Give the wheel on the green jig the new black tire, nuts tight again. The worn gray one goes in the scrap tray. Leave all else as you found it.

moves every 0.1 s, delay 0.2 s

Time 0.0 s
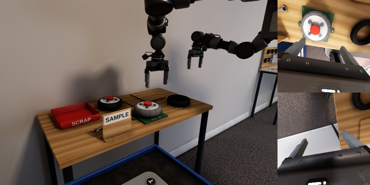C518 R602554571500600500417500444110e662518524 L524562475500600500583500556110e517467421

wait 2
R499501502501500501500
R498503505504501502500
R497505508506502504500
R495506511509502506500
R494507513511502509500
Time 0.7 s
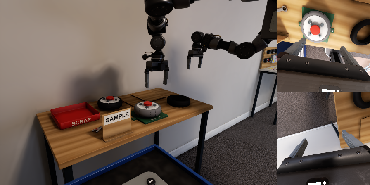C518 R602555572498600503417500445110e662518524 L524562475500600500583500556110e517468421

R491506515513502511500
R489505516514501513500
R486501517517499515500
R483496515519496517500e525516501
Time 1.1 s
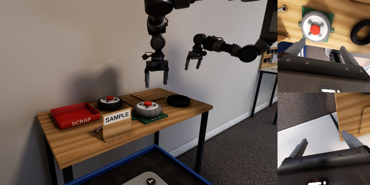C518 R599558577487597518415498447110e667523523 L524562475500600500583500556110e517468421

R479488512521492518500e529515505
R476481506523487519500e533514509
R472473495525480520500e536512512
R468465479527471520500e539507518
